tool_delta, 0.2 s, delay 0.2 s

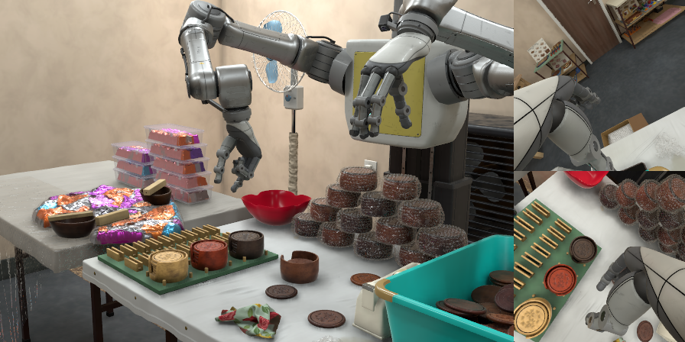R -70 327 1403, -38 86 -33, 65 50 57, 24, tips 14 23 134, 16 79 135, 7 48 80, -11 43 71. L 200 135 985, 0 100 0, 70 0 71, 104, tips 9 10 133, 25 -112 135, 6 -113 135, -11 -113 131. Base. Camera 560, 0 21 98, 100 0 0

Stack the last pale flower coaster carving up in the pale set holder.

done
